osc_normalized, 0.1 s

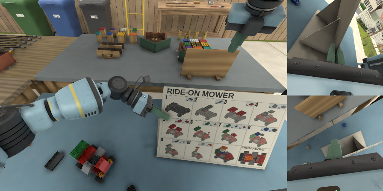R 563 -350 1111, 26 -13 -96, -44 -90 0, 0. L 460 -125 906, -42 -82 -39, -85 20 49, 3. Base. Head -7 46. Camera 200 -10 1297, 69 -8 -72, -12 -99 0

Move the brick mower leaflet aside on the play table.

[0.000, 0.000, 0.000, 0.000, 0.000, 0.000, 0.99, 0.000, 0.000, 0.000, 0.000, 0.000, 0.000, 1.00, 0.000, 0.000, 0.000, 0.000, 0.000]
